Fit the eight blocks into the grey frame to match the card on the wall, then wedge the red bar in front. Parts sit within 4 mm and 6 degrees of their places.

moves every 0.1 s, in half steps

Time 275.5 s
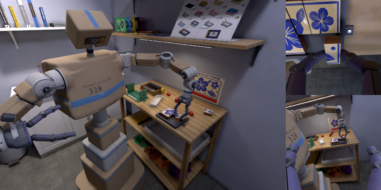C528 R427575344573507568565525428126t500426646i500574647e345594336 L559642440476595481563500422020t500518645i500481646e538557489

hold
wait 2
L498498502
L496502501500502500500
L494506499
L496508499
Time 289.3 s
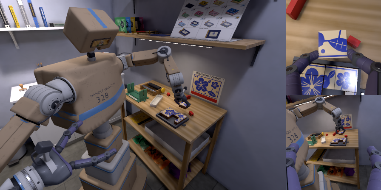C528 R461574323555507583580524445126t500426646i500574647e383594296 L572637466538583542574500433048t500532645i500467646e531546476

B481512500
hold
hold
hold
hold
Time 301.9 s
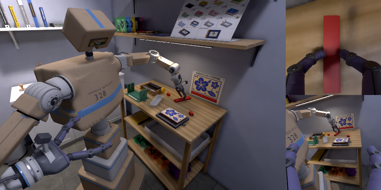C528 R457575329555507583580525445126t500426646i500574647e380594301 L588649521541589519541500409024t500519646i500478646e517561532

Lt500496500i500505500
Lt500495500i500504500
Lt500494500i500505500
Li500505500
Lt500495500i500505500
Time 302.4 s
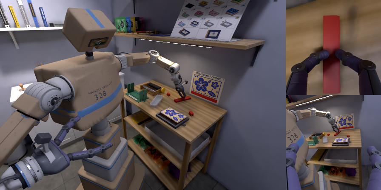C528 R457575329555507583580524445126t500426646i500574647e380594301 L588649521541589519541500409010t500511646i500485647e517561532

Lt500495500i500505500
Lt500495500i500505500
Lt500496500i500505500
Li500505500
L496492501i500505500
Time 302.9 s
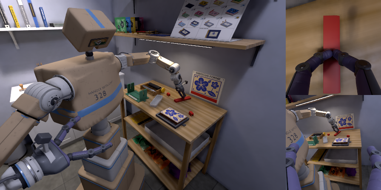C528 R457575329555507583580524445126t500426646i500574647e380594301 L588649521541589519541500409000t500506646i500491647e517561532

L493470495500508500500t500495498i500507497
L487448486498516500500t500491496i500511494
L473446462498526500500t500495498i500506497
L457456441500536500500
L448468428500540500500t500497498i500505498
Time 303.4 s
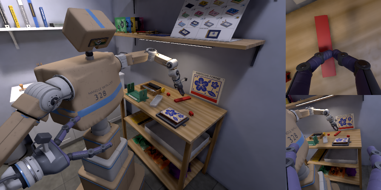C528 R457575329555507583580524445126t500426646i500574647e380594301 L583639514544589511524500403000t500505646i500492647e512557537

L445478423500540500500
L447488422498538502500i500505498
L445494421498540502500
L445496423498540502500t500497499
L445496421498540500500e509492492
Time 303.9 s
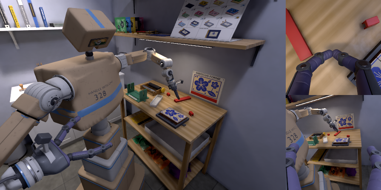C528 R457575329555507583580524445126t500426646i500574647e380594301 L569636492545589494488500401000t500505646i500492647e510556540

L447498420498540500500i500504498
L446498418498542500500
L447498422498540502500t500497498
L447496424498538502500
L447498420498540500500
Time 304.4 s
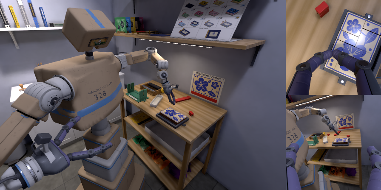C528 R457575329555507583580524445126t500426646i500574647e380594301 L555636471539589478453499412000t500505646i500492646e514555535

L447502422500540500500
L447504422500540500500t500498499
L450508426498538500500e529500458
L459516441498532502500
L470520459498524502500
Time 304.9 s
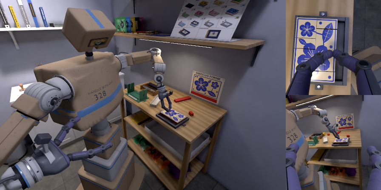C528 R457575329555507583580525445126t500426646i500574647e380594301 L542638451530589466426499433000t500506646i500492646e521555525

L484514481498514500500
hold
hold
hold
hold
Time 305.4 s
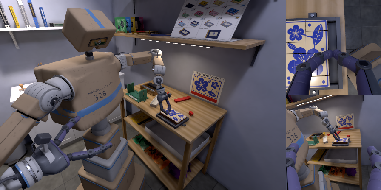C528 R457575329555507583580524445126t500426646i500574647e380594301 L540640448527589464422499437000t500506646i500492646e521557524

hold
L501498504
hold
L499498504
Li500503499
hold
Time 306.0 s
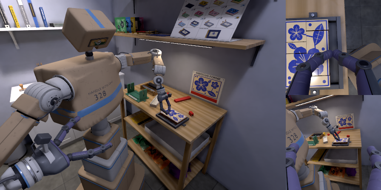C528 R457575329555507583580524445126t500426646i500574647e380594301 L540640448527589464422499437000t500506646i500492646e521557524

hold
Lt500500499i500501499
Lt500509500i500493500
Lt500519500i500483500
Lt500520501i500481501
hold
Li500493500
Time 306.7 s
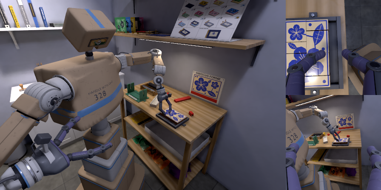C528 R457575329555507583580524445126t500426646i500574647e380594301 L540640448527589464422499437030t500524646i500477647e521557524

Lt500501500i500498500
hold
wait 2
Lt500499500i500501500 B496502500
B485508500
B472515500
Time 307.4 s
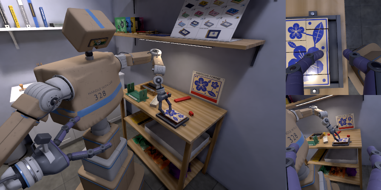C528 R456575330555507583580525445126t500426646i500574647e378594303 L539640449527589464422499437036t500526646i500474647e519557527

L494496509 B465518500
B467517500
B478511500
hold
hold
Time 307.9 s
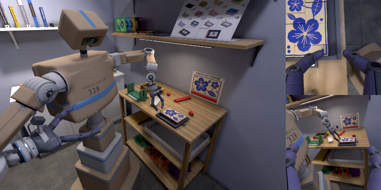C528 R445574343555507583580524445126t500426646i500574647e368594314 L528640462528589463422498437035t500526646i500474647e510557538

hold
hold
hold
hold
hold
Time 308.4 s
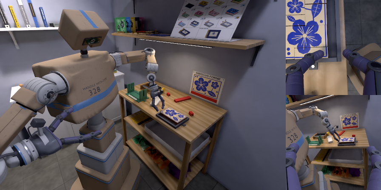C528 R445575342555507583580524445126t500426646i500574647e368594314 L528640461528589464422499437035t500526646i500474647e510557538

hold
hold
hold
L514498520500490498500t500505500i500496500
L531500537498478498500t500511500i500490500
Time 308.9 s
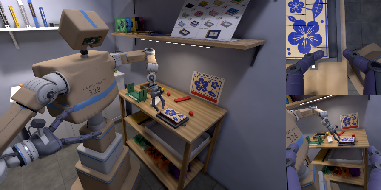C528 R446575342555507583580524445126t500426646i500574647e368594314 L530640462529589465424499435036t500527646i500474647e509557538

L546500553498470498500t500510500
L556500561497464496500
L556500563497462496500
L556500563497462496500
L559500564499462496500
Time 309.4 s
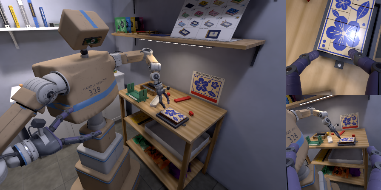C528 R446575342555507583580524445126t500426646i500574647e368594314 L544641478540587473448498415055t500536646i500465647e504559546

L558502562499462494500
L558502562499462494500
L558500562499462494500e500496500
L556498561501462496500
L558498561501462496500
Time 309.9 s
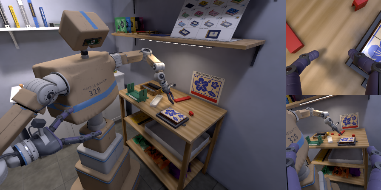C528 R446575342555507583580525445126t500426646i500574647e369595314 L560642494550586489480499402056t500536646i500465647e503559548

L558500561501462496500
L558502561501462494500
L558500561501462494500
L558500561501462496500
L558500561501462496500
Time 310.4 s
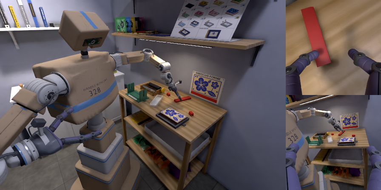C528 R446575342555507583580524445126t500426646i500574647e369595314 L577642511554584507514499401056t500537646i500465647e506560543

L556500559503462495500
L548498548503470495500
L535498536501478496500
L518498519502488498500
hold
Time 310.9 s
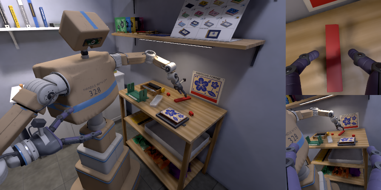C528 R446575342555507583580524445126t500426646i500574647e369595314 L588643522553582521538500407056t500537646i500465647e511562536

hold
hold
hold
hold
L496516503
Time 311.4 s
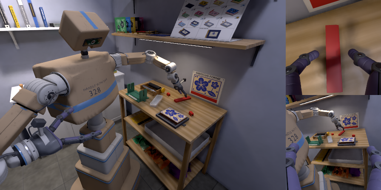C528 R446575342555507583580524445126t500426646i500574647e369595314 L588643522553582522538500407056t500537646i500465647e511562536

L496534503
L496540503
L496534501
L496528501
L498524500
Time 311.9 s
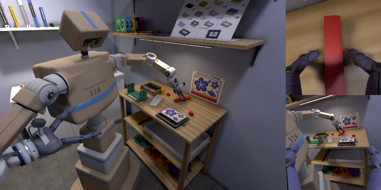C528 R446575342555507583580524445126t500426646i500574647e369595314 L587653522553582522538501407056t500537646i500465647e511566534

L498514500
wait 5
L498496500
hold
hold
hold
Lt500495500i500505500
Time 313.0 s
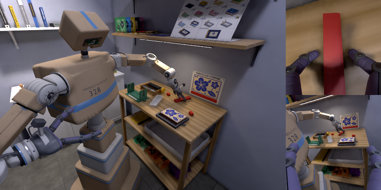C528 R446575342555507583580524445126t500426646i500574647e369595314 L587654522553582522538500407056t500537646i500465647e511568534

hold
Lt500495500i500505500
Lt500495500i500505500
Lt500495500i500505500
Lt500495500i500505500
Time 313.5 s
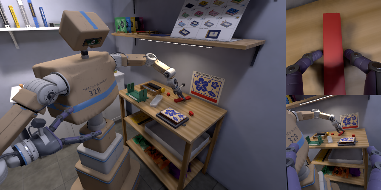C528 R446575342555507583580524445126t500426646i500574647e369595314 L587654522553582522538500407041t500529646i500471647e511568534

Lt500495500i500505500
Lt500495500i500505500
Lt500495500i500505500
Lt500494498i500509497
Lt500482493i500528489
Lt500470486i500543477
L498488500496496501500t500467483i500546472
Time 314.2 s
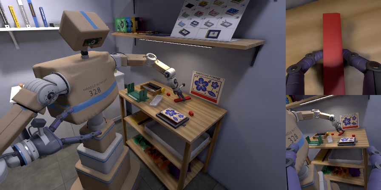C528 R446575342555507583580524445126t500426646i500574647e369595314 L587654522553582522538500407030t500523646i500477646e511568534

L498472500493494505500t500467483i500547472
L500462502487490508500
L500462502480482514500
L501462504474478515500
L500464502474478511500
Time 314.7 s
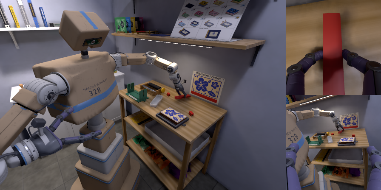C528 R446575342555507583580524445126t500426646i500574647e369595314 L588647522543589516549492413029t500522645i500477646e512563533

L502462502471478507500
L502462500470478505500
L504462499470476501500
L506462497471476497500
L511462492471474497500
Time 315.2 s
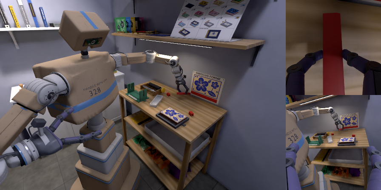C528 R446575342555507583580524445126t500426646i500574647e369595314 L589639522538592501565474428029t500522645i500477646e511560535

L514464487473474497500
L521468480475472498500
L528474477476472504500
L529482472477474506500
L527492471479474506500e533506390
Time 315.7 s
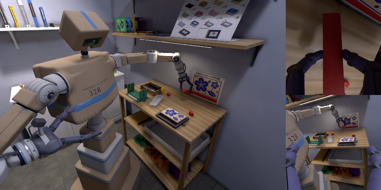C528 R446574342555507583580524445126t500426646i500574647e369595314 L595631516539592489580461454029t500522645i500477646e515559526

L526496475483476505500e523514392
L529490470480474504500
L524488465478474504500
L509498460477474506500
L500500457475472509500e503504493
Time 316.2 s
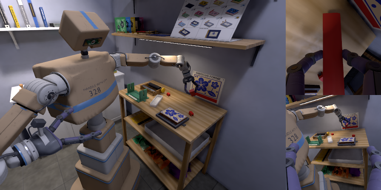C528 R446575342555507583580524445126t500426646i500574647e368595314 L602630506537591479590460485029t500522645i500477646e518563509

L491500461474474511500e500500502
L484498468472478513500
L481498475470482516500
L480498479468486516500
L479498484468488514500
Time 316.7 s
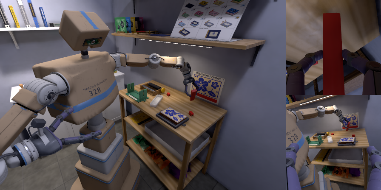C528 R446575342555507583580524445126t500426646i500574647e368595314 L600630497531588463595472511029t500522645i500477646e518564510

L477498486466486512500
L477500486465486510500
L479500486465488508500
L479502488465488507500
L479502488466486504500e493520526
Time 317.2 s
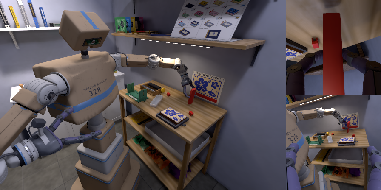C528 R446575342555507583580524445126t500426646i500574647e368595314 L595631492529575441595487530029t500522645i500477646e517567517

L479504486466484502500e493524526
L477506486466484502500
L482506489472486501500
L484506493480488502500e495520507
L488502492488494502500e495512505
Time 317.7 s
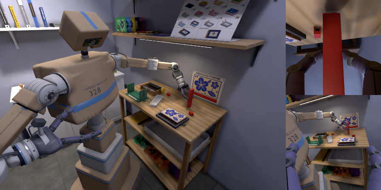C528 R446574342555507583580524445126t500426646i500574647e369595314 L592633489537559428590499544029t500522645i500477646e515573522

Le497506505
hold
hold
hold
hold
hold
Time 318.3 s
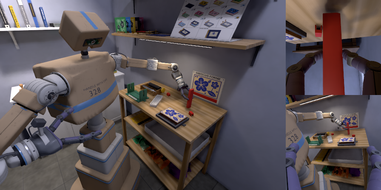C528 R446575342555507583580524445126t500426646i500574647e369595314 L591633488537557427589500545029t500522645i500477646e515574522

L494496499
hold
hold
hold
L496498501
L496502501
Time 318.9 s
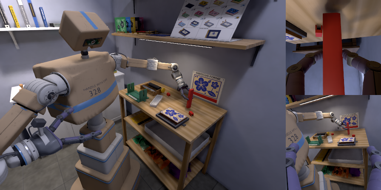C528 R446575342555507583580524445126t500426646i500574647e369595314 L591633488537557427589500545029t500522645i500477646e515574522

L496506501
L496508501
L496510501500498500500
L496508501
L496508499
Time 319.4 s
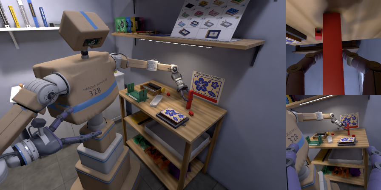C528 R446575342555507583580524445126t500426646i500574647e369595314 L591636488537557427589500545029t500522645i500477646e514576522

L496508499
L494506501
L496496501
hold
Lt500469485i500547471
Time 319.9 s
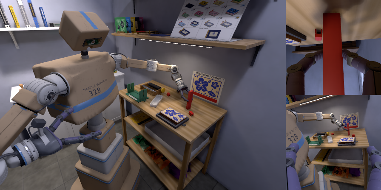C528 R446575342555507583580525445126t500426646i500574647e369595314 L591637488537557427589500546029t500522645i500477646e514576522

hold
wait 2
Lt500482493i500529488
L494498501t500498500i500503500
Lt500502500i500498500
Lt500504500i500496500
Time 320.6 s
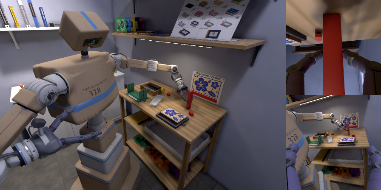C528 R446575342555507583580524445126t500426646i500574647e369595314 L591637488537557427589500546033t500524646i500475647e514576522

Lt500509500i500491500
Lt500516500i500485500
Lt500512500i500489500
Lt500506500
Li500499500
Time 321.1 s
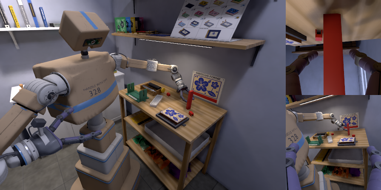C528 R446575342555507583580524445126t500426646i500574647e369595314 L591637488537557427589500546060t500538646i500462647e514576522

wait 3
L496496501
hold
hold
Le492506522
Le486510535
L496496503e486508535
L495496505e486506533
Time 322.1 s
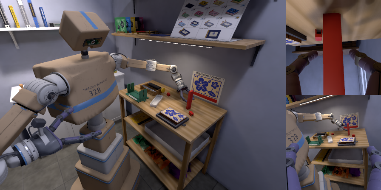C528 R446575342555507583580524445126t500426646i500574647e369595314 L591637488537557427589500546060t500538646i500462647e512577528

L487494517e485504537
L479492530
L475488539
L470484534498496500500
L465468521498488500500
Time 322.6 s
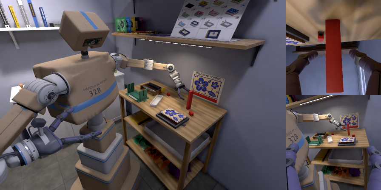C528 R446575342555507583580524445126t500426646i500574647e369595314 L587635495538557427589500546060t500538646i500462647e505579541

L461448511500482500500
L456434506502478498500
L455430498500476498500
L458438495498478498500
L466452494498484500500
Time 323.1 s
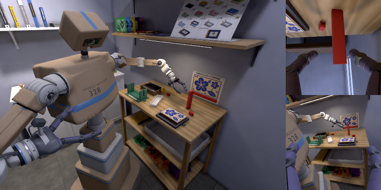C528 R446574342555507583580524445126t500426646i500574647e369595314 L578622498551558436578499562060t500538646i500462647e488577560

L479470496498490500500
hold
hold
hold
hold
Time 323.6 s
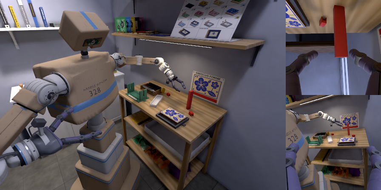C528 R446574342555507583580524445126t500426646i500574647e369595314 L575617497555557439574500567060t500538646i500462647e485574563

hold
L498498500
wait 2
L495502495500490500500t500495500i500505500
L490504490500478500500
L485506486500470500500t500495500i500505500
L485508482500464500500t500495500i500505500
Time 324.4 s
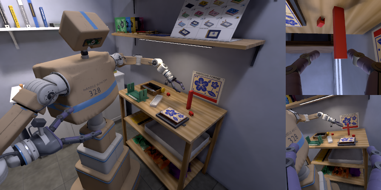C528 R446575342555507583580524445126t500426646i500574647e369595314 L574618496561557445567500574052t500534646i500466647e484574564

L484510481500462500500t500497500i500505499
L486510480500460500500t500486497i500521494
L489510482500462500500t500494499i500510498
L490512481500462500500t500483496i500523493
L492514481500460500500t500506502i500490503
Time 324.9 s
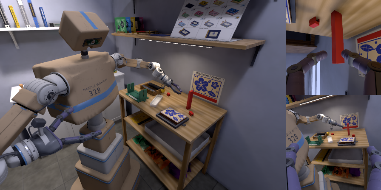C528 R446575342555507583580524445126t500426646i500574647e369595314 L571622491577558472534501594023t500522644i500483643e487583559

L496514480502462500500
L498516480502462500500
L503518481502460500500
L509520482500460500500
L512522479500460498500i500499500
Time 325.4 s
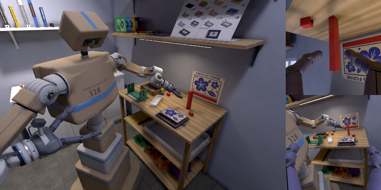C528 R446575342555507583580524445126t500426646i500574647e369595314 L572627486582557500499501600042t500529646i500471647e497598540

L514526479502460500500
L517530481502460502500
L517530481500460502500
L517528483500462500500
L514522487500470498500
